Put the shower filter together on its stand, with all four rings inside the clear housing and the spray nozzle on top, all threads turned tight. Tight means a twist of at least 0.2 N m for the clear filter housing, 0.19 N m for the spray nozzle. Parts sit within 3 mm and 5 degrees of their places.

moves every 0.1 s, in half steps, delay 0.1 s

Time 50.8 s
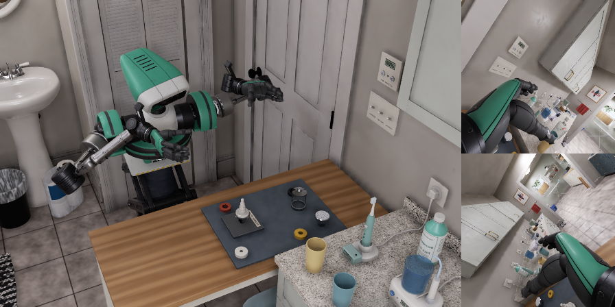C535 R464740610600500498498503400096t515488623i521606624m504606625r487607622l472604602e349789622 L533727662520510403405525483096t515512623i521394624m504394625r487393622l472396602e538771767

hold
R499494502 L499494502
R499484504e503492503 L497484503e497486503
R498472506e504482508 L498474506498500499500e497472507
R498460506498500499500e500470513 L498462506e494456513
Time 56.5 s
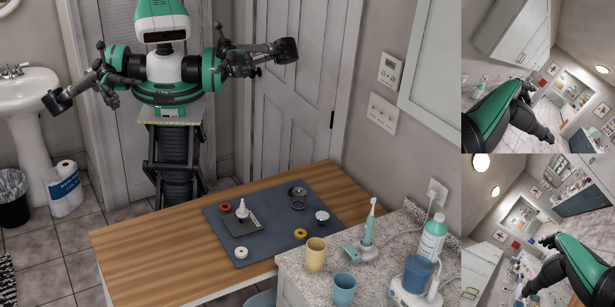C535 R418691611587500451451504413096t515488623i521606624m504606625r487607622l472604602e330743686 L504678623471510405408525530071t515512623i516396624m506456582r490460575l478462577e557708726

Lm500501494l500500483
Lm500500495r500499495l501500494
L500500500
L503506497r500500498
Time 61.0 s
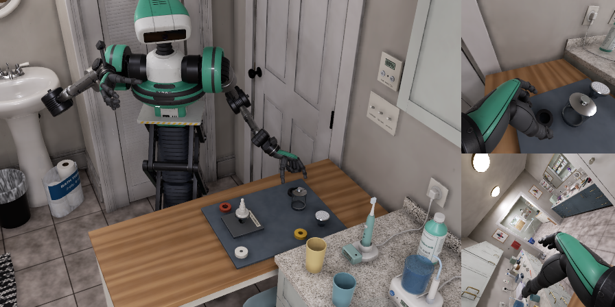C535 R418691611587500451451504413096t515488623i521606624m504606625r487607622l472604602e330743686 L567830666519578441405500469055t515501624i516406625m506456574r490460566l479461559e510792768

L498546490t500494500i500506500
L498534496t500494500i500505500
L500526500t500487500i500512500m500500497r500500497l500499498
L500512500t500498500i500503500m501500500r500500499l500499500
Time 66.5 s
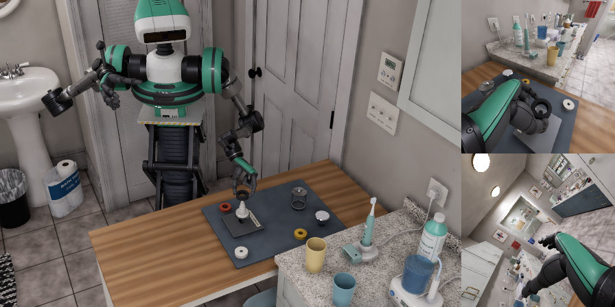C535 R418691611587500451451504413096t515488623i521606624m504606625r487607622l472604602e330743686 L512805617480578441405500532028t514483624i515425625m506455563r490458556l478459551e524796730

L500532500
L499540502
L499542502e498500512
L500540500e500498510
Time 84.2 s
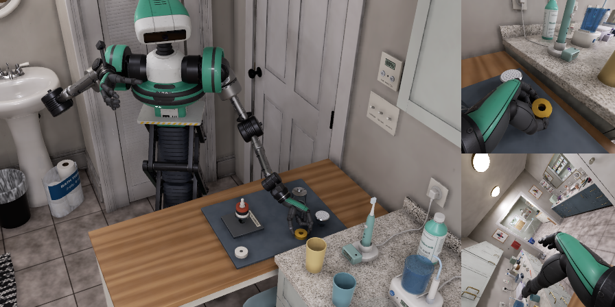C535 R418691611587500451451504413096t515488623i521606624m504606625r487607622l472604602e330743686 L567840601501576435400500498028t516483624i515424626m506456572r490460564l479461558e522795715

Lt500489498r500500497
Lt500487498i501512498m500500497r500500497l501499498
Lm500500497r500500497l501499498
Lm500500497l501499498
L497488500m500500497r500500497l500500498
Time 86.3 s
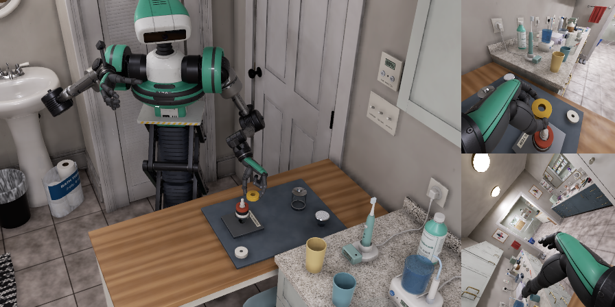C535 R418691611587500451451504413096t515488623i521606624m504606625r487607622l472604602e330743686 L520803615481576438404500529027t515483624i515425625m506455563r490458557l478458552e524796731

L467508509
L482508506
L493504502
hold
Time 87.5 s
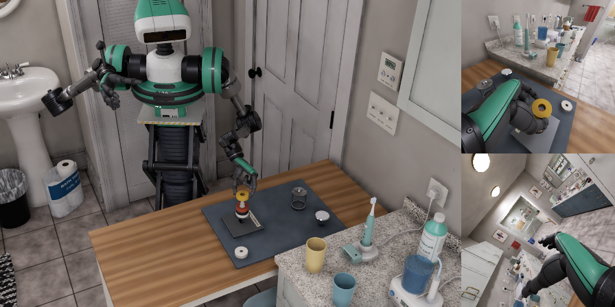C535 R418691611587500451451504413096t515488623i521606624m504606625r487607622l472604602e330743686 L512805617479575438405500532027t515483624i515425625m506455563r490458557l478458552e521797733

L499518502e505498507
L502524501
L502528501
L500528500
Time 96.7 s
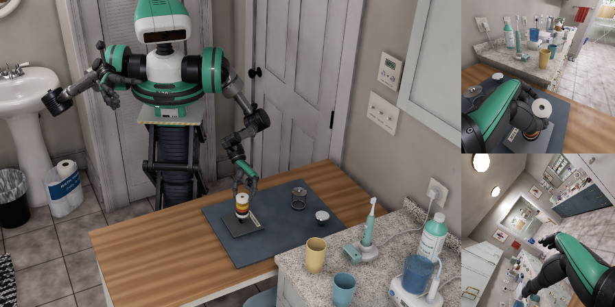C535 R418691611587500451451503413096t515488623i521606624m504606625r487607622l472604602e330743686 L512803612476575438407501536028t515483624i515425625m506455562r490458556l478458551e530792728

L499512520
hold
hold
hold
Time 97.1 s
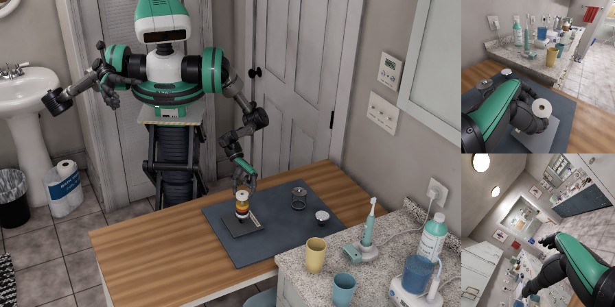C535 R418691611587500451451504413096t515488623i521606624m504606625r487607622l472604602e330743686 L512805617479575438405500532028t515483624i515425625m506455562r490458556l478458551e529793732

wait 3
Lt500488498r500499499
hold
hold
L500502500
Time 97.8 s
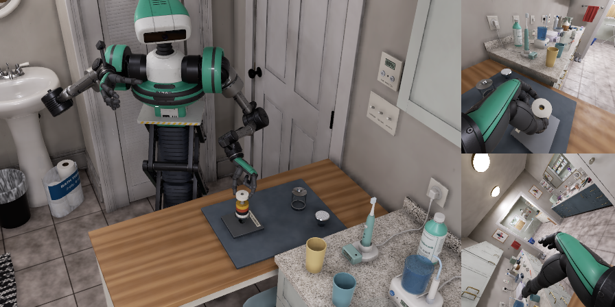C535 R418691611587500451451504413096t515488623i521606624m504606625r487607622l472604602e330743686 L512805617479575438405500532028t515483624i515425625m506455562r490457556l478458551e529793732

L500506500
L500510500
L500508500
L500506500
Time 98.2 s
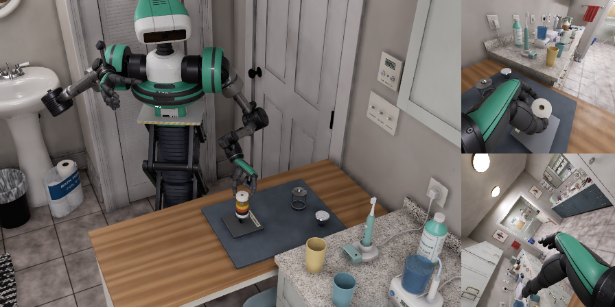C535 R418691611587500451451504413096t515488623i521606624m504606625r487607622l472604602e330743686 L512806617479575438405500532028t515483624i515425625m506455562r490457556l478458551e528793732

L500506500
L500504500
L500504500
L500506500
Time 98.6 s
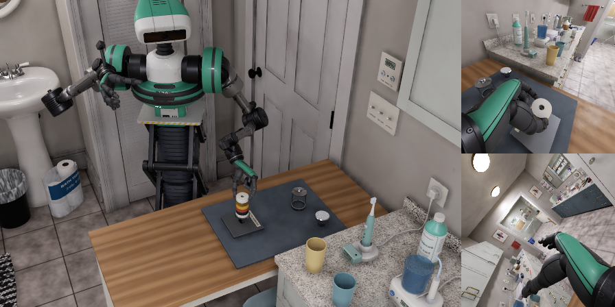C535 R418691611587500451451504413096t515488623i521606624m504606625r487607622l472604602e330743686 L512807617479575438405500532028t515483624i515425625m506455562r490457556l478458551e528793733

L502508501
L502508501
L500508500
L500508500
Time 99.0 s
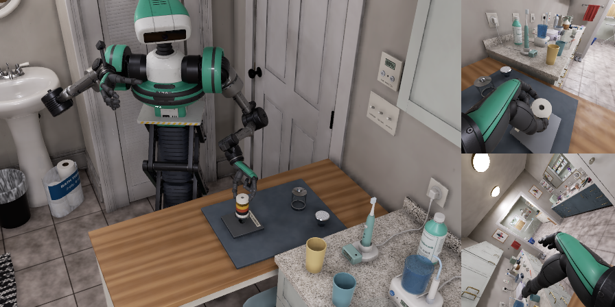C535 R418691611587500451451504413096t515488623i521606624m504606625r487607622l472604602e330743686 L512809617479575438405500532028t515483624i515425625m506455562r490457556l478458551e528794733

L500508500
L500508500
L500508500
L499506502
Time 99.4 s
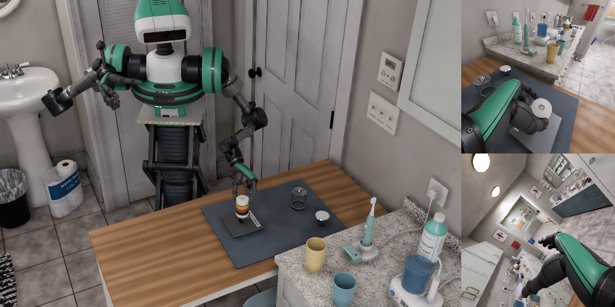C535 R418691611587500451451504413096t515488623i521606624m504606625r487607622l472604602e330743686 L512811617479575438405500532028t515483624i515425625m506455562r490457556l478458551e527794734

hold
L500500500
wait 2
Lt500494499i501506499
L500500500500500497500t501500500i500500501
Lt500501500i500499500
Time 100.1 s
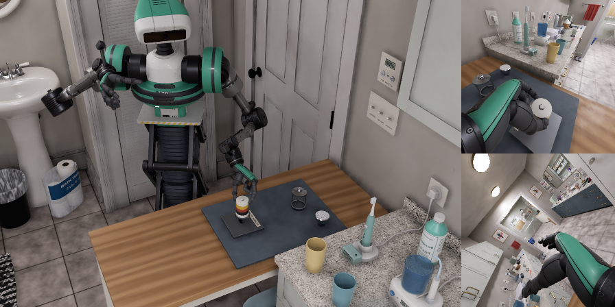C535 R418691611587500451451504413096t515488623i521606624m504606625r487607622l472604602e330743686 L512812617479575438405500532028t515483624i515425625m506455562r490457556l478458551e527794734

L500500500500500500500t500501500i500499500
Lt499502500i500498499
L500496500t499503500i500497500
L500476500503498500500t500508500i500491500m500501504r500501504l500502503
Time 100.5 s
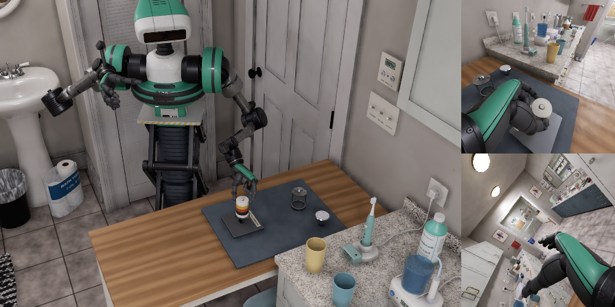C535 R418691611587500451451504413096t515488623i521606624m504606625r487607622l472604602e330743686 L512812617479576438405500532032t515485624i515422625m506455562r490457556l478458551e527794734

L506456502507496498500t500509500i500490500m500502507r500501503l500501503e509494476
L533456513517492498500m500501508r500502507l501502506e518486474
L564466526527486496500m500501507r500501504l501500504e526482477
L583478534532484495500m500500505l500500503e527480483
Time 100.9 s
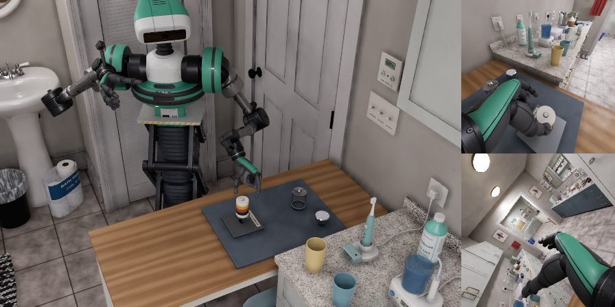C535 R418691611587500451451504413096t515488623i521606624m504606625r487607622l472604602e330743686 L519804620484583446403499526045t515494624i515412625m506456571r490459562l478460556e531792729

L591488537535484495500r500500502l500500502e527478488
L592496538535484495500r500500502e529476490
L592498538535484495500m500500501r500500502e529474490
L592500538533482494500r500500502l501500501e529474490
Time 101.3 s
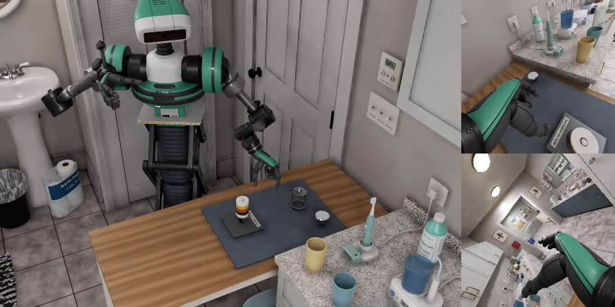C535 R418691611587500451451504413096t515488623i521606624m504606625r487607622l472604602e330743686 L540803629492594467401497514045t515495624i515412625m506457574r490459564l478460558e537787727

L594504537533482494500e526474490
L589514536532484495500e525476492
L582518532529486495500r500501501l500501501
L568522527527488496500
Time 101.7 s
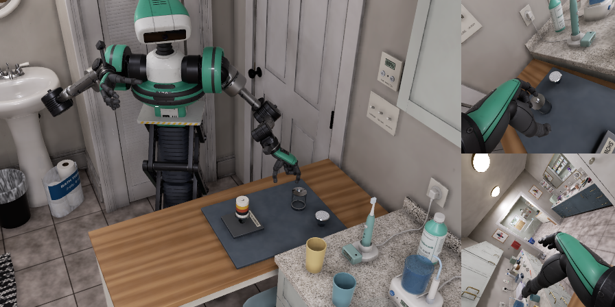C535 R418691611587500451451504413096t515488623i521606624m504606625r487607622l472604602e330743686 L557805637498599487400498503045t515495624i515412625m506457574r490459565l479460559e541782726

L556518522521490496500
L540516517512494497500
L528512513
L515508507
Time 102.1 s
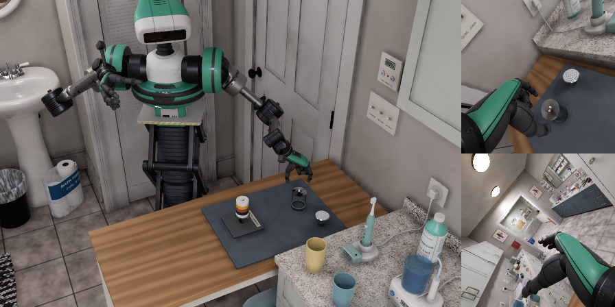C535 R418691610587500451451504413096t515488623i521606624m504606625r487607622l472604602e330743686 L569809642500600500400500496045t515495624i515412625m506457574r490460566l478461560e544779725

hold
hold
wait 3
Lt500502500i501497501m500500504
Lt500507501i504491501m499495523
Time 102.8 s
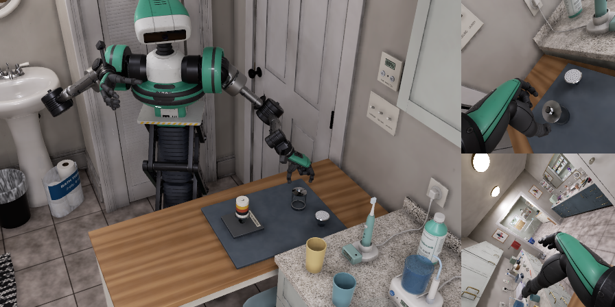C535 R418691611587500451451504413096t515488623i521606624m504606625r487607622l472604602e330743686 L570810642500600500400500496045t515495624i515412625m506457574r490460566l478461560e544779726

Lt500513500i506487500m498472544
Lt500515499i506489499m499448544
Li505491498m500445526
Lm502462507
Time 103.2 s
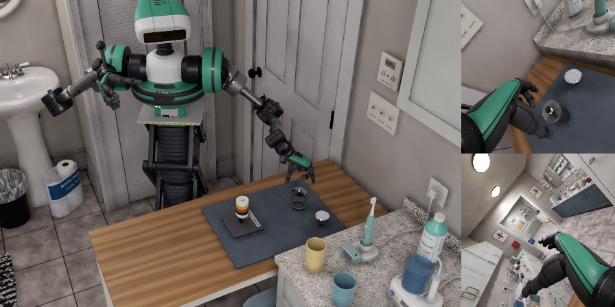C535 R418691611587500451451504413096t515488623i521606624m504606625r487607622l472604602e330743686 L570810642500600500400500496085t515509624i521398625m504420623r490460566l478461560e544779726

Li502497499m502483500
Lt500501500i501499500
hold
Lt500496501i500504501m500501500
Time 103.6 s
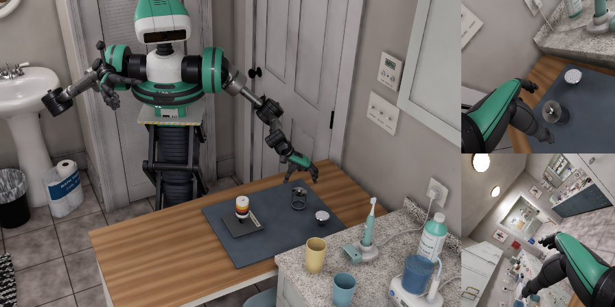C535 R418691611587500451451504413096t515488623i521606624m504606625r487607622l472604602e330743686 L570810642500600500400500496096t515512623i524394624m506394625r490460566l478461560e544779726

L500510500t500490501i500511501m500507500
L501526498t500491501i500512501m500512500
L501540498t500494500i500505500m500512500
L501546498t500494500i500505500m500505500
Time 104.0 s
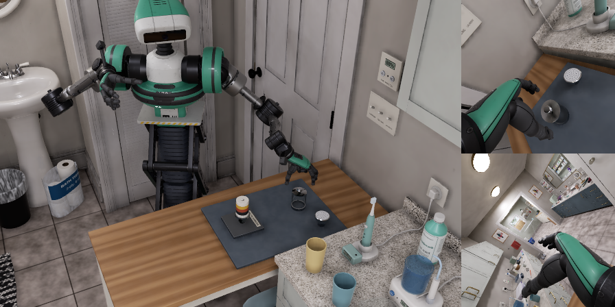C535 R418691611587500451451504413096t515488623i521606624m504606625r487607622l472604602e330743686 L570814642500600500400500496084t515503624i524405625m506403625r490460566l478461560e543781726

L503542500t500497500i500501500e495506506
L501536498t500493501i500504500m500502500r500500499l501500499e496504505
L500528500t500498500i501500500m500501500r500499500l501500500e495504503
L500522500t500494500i500502500m500502500r500500499e495504503
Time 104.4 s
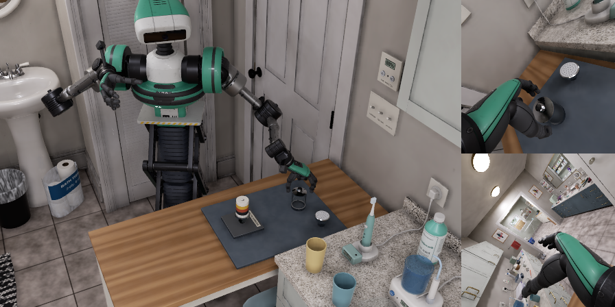C535 R418691611587500451451504413096t515488623i521606624m504606625r487607622l472604602e330743686 L570823642500600500400500496074t515497625i524408625m506407625r490460566l479461559e541782727

L500512500t500501500i500501500r500500501e499502502
Li500501500
hold
hold
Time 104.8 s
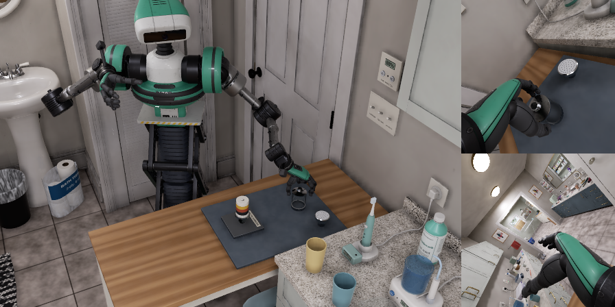C535 R418691611587500451451504413096t515488623i521606624m504606625r487607622l472604602e330743686 L570825642500600500400500496074t515497625i524409625m506408625r490460566l479461560e541782727

Li500501500m500501500
Lt500494500i500507500m500507500
Lt500489500i500512500m500512500
Li500512500m500512500
Lt500490500i500505500m500505500
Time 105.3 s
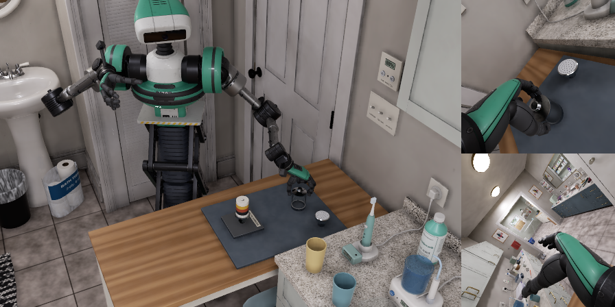C535 R418691611587500451451504413096t515488623i521606624m504606625r487607622l472604602e330743686 L570825642500600500400500496058t515490625i524418625m506417625r490460566l479461560e541782727

Lt500502500i499500500m500505500
Lt501495500i499503500m500502500r500500499
Lt501487498i499508499m500507498r500500497l500500498
Lt501477497i499511499m500509498
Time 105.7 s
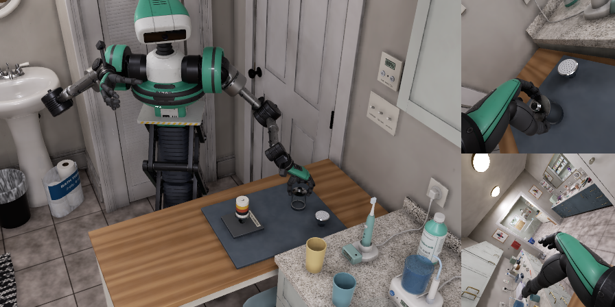C535 R418691611587500451451504413096t515488623i521606624m504606625r487607622l472604602e330743686 L570825642500600500400500496054t515490625i523420626m506421626r490460566l479461560e541782727

Lr500500497l501500497
Lt501477496i499513498m500511497r500500497
Lr500500497l501499497
Lr500500497
hold
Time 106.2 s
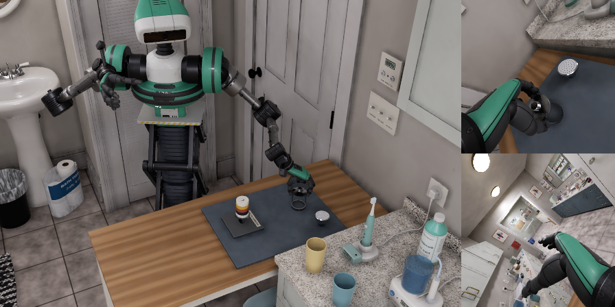C535 R418691611587500451451504413096t515488623i521606624m504606625r487607622l472604602e330743686 L570825642500600500400500496051t515488624i524421625m506421625r490460561l479460555e541782727

L496484499r500499497l500500498
L490464497500498500500
L476442488498494499500
L461428481500488500500r500499498l500499498
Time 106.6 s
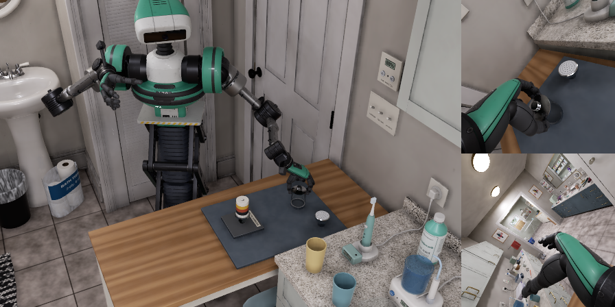C535 R419691611587500451451504413096t515488623i521606624m504606625r487607622l472604602e330743686 L569821642500600500400500496051t515488624i524421625m506422625r490460559l479460553e541782726

L460434483500488500500
L467452487500492500500e502490468
L470462483499494502500r499499499l500499499e528458474
L473464486500494500500e563408476
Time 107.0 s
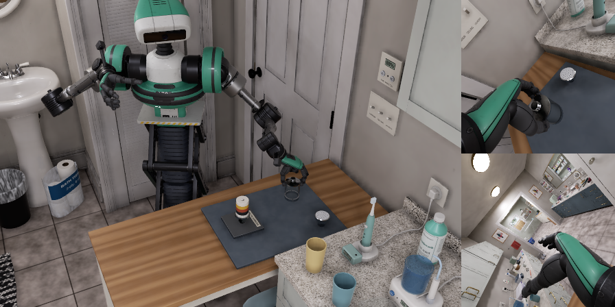C535 R418691610587500451451504413096t515488623i521606624m504606625r487607622l472604602e330743686 L561808638501600499401501488051t515488624i524421625m506422625r490459557l479459551e541781719

L475466490502494501500e562398478
L473468492502494501500e540412473
L469466488500492500500e526420467
L467466487499492502500e518424465
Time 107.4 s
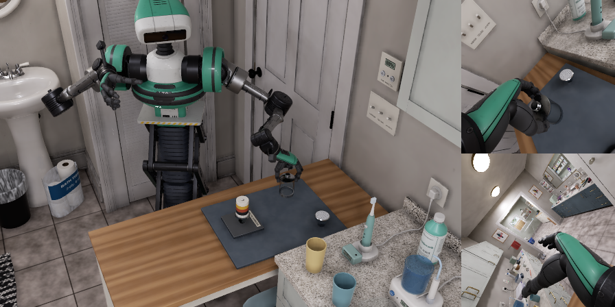C535 R419691611587500451451503413096t515488623i521606624m504606625r487607622l472604602e330743686 L554800635501600500401501483051t515488624i524421625m506422625r490458556l478458551e553758711

L467468487500492503500e510430465
L466470485500492503500e503438464
L464476484502494501500e498446465
L460480483500494500500e492452463
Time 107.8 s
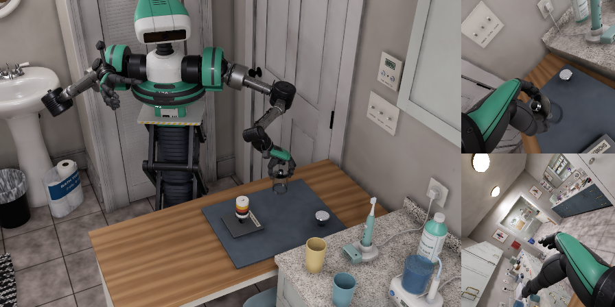C535 R418691611587500451451504413096t515488623i521606624m504606625r487607622l472604602e330743686 L547794632500600500403500477051t515488624i524421625m506422625r490458556l478458551e554745703

L460480483500492500500e489454463
L449482477500492500500e479460452
L427486467502488501500e465458436
L413488461500486500500e450458424
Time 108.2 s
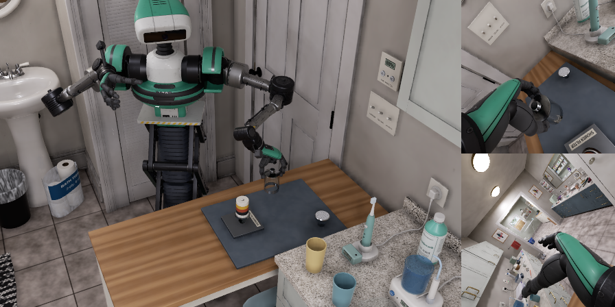C535 R419691611587500451451503413096t515488623i521606624m504606625r487607622l472604602e330743686 L536790627500600500404500471051t515488624i524421625m506422625r490458556l478458551e549735692

L414492460500486500500e447468432
L422500466500488500500e445476438
L434504473500490500500e449476449
L451504478t503477496m499511498r500499500e461480466
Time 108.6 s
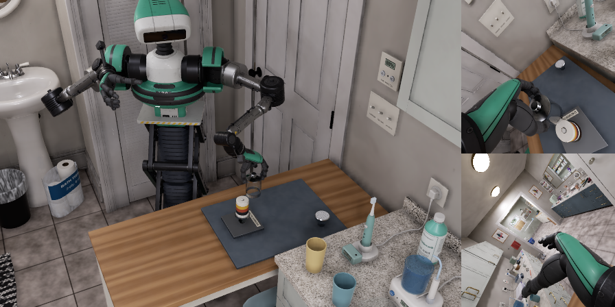C535 R418691610587500451451504413096t515488623i521606624m504606625r487607622l472604602e330743686 L518790619501600500408501461051t515488624i524421625m506422625r490458556l478458551e537729678

L466506485499498502500e472486477
L481506492e481490485
L491506498e492498494
hold
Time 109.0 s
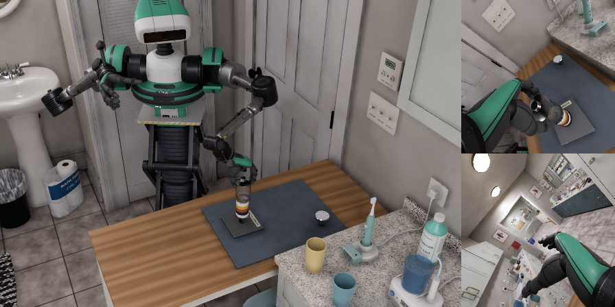C535 R418691611587500451451504413096t515488623i521606624m504606625r487607622l472604602e330743686 L512791616500600500409500459051t516488624i524421625m506422625r490457556l478458551e533727675

Lt501477496
hold
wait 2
Lt500477496
hold
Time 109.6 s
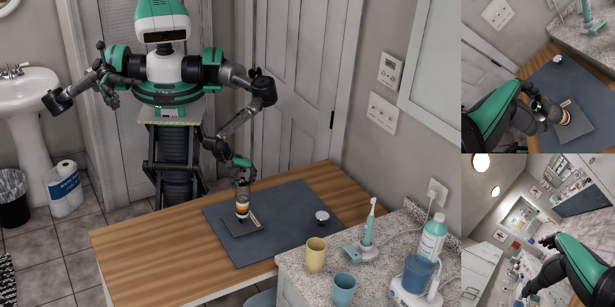C535 R418691611587500451451504413096t515488623i521606624m504606625r487607622l472604602e330743686 L511791616500600499409500460051t516488624i523421625m506422625r490457556l478458551e533727675

hold
hold
L499502502
L497504500501500498500e492492494
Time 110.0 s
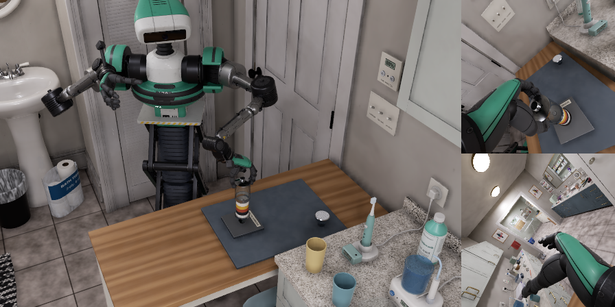C535 R418691611587500451451504413096t515488623i521606624m504606625r487607622l472604602e330743686 L511791616500600499409500459051t515488624i523421625m506422625r490457556l478458551e533727675

L497506500e493484497
L500504500
L500504500
L502508501
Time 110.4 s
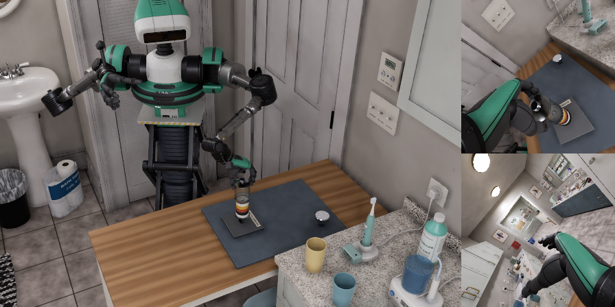C535 R418691610587500451451504413096t515488623i521606624m504606625r487607622l472604602e330743686 L511792616501600500409501459051t515488624i523421625m506422625r490457556l478458551e532725674

L500506500
L500504500
hold
hold
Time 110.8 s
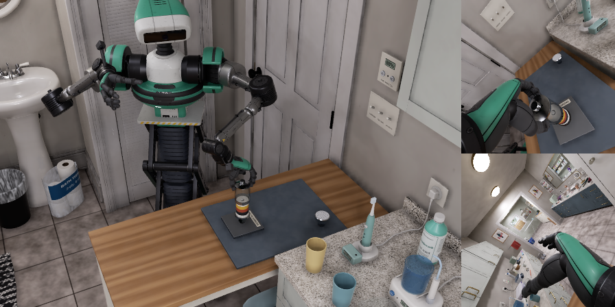C535 R418691610587500451451504413096t515488623i521606624m504606625r487607622l472604602e330743686 L511794616501600500409501460051t515488624i523421625m506422625r490457556l478458551e532726674

L499514502
L499528502
L500534500
L500536500
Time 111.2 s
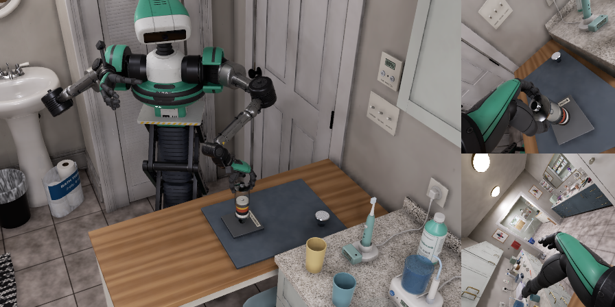C535 R418691611587500451451504413096t515488623i521606624m504606625r487607622l472604602e330743686 L511799616501600500409501460051t515488624i523421625m506422625r490457556l478458551e531728673

L500536500
L502530501t500478496m501511497
L500524500
L499520502
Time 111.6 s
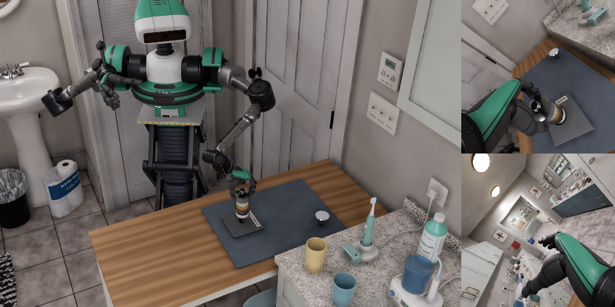C535 R418691611587500451451504413096t515488623i521606624m504606625r487607622l472604602e330743686 L511806616501600500409501459051t514488624i524421625m507422625r490457556l478458551e530731673

L499516502
L500510500
L500506500
hold
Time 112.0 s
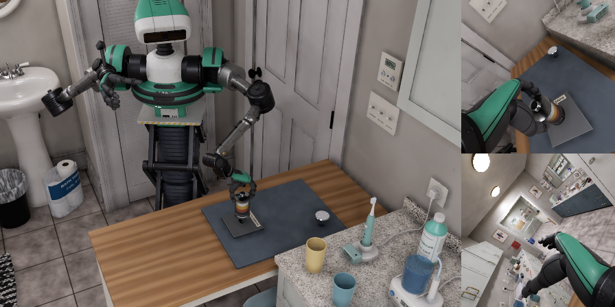C535 R419691610587500451451504413096t515488623i521606624m504606625r487607622l472604602e330743686 L512809616501600500409501459051t514488624i524421625m507422625r490457556l478458551e530733672

hold
Lt502477497
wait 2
L499502502500508500500
L500502500500542500500
L500502500502580501500
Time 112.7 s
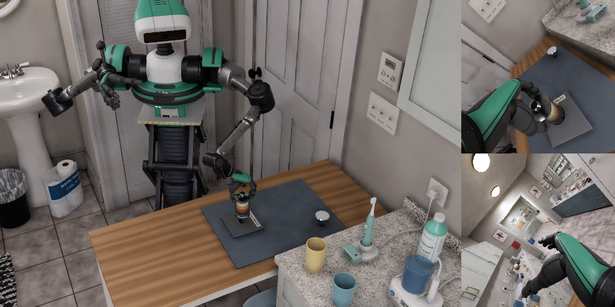C535 R418691611587500451451504413096t515488623i521606624m504606625r487607622l472604602e330743686 L512809616501600500406501465051t515488624i524421625m507422625r490457556l478458551e532732674

L500504500502598501500
L499502502502602501500
L499502502502602501500
L499504502502602501500
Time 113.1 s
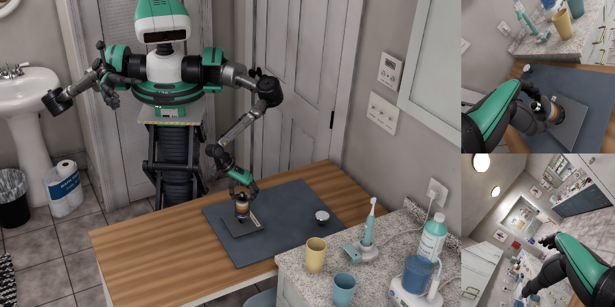C535 R418691611587500451451503413096t515488623i521606624m504606625r487607622l472604602e330743686 L512808616501600500403501526051t515488624i524421625m507422625r490457556l478458551e540730681

L497504503502602501500
L497504503502602501500
L497504503502604501500
L497504503503604503500
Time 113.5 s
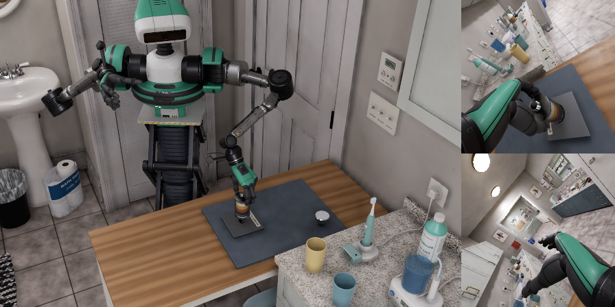C535 R418691611587500451451503413096t515488623i521606624m504606625r487607622l472604602e330743686 L512809615501600500448500585051t515487624i524421625m507421625r490457556l478458551e552731697

L498504506503604503500
L498506506502600504500
L495504506506590512500
L495502506511580519500
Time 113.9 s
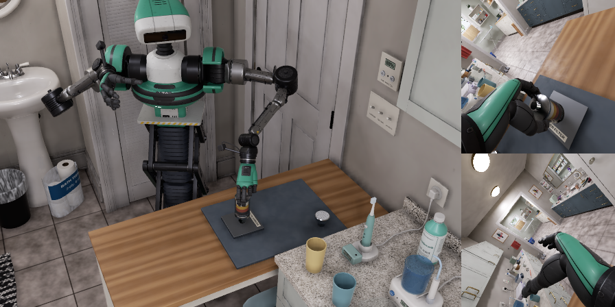C535 R418691610587500451451504413096t515488623i521606624m504606625r487607622l472604602e330743686 L512808615501600500521500598051t514487624i524420625m507421625r490457556l478458551e557733708

L496504505509586515500
L501504506500608503500t505479497
L505506504488628496500
L503506503488626498500
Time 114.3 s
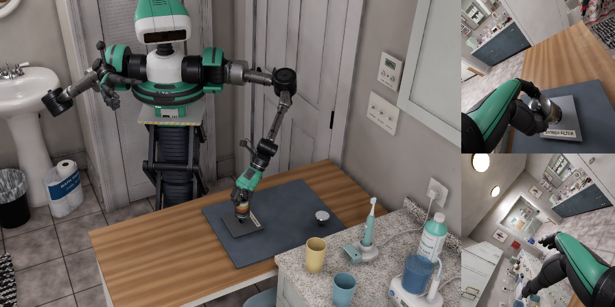C535 R418691610587500451451504413096t515488623i521606624m504606625r487607622l472604602e330743686 L512809615499600503584499555051t514487624i524420625m507421625r490457556l478458551e553734699

L505504504494612501500
L506504502500604503500
L507506501502602504500
L507506501503602503500
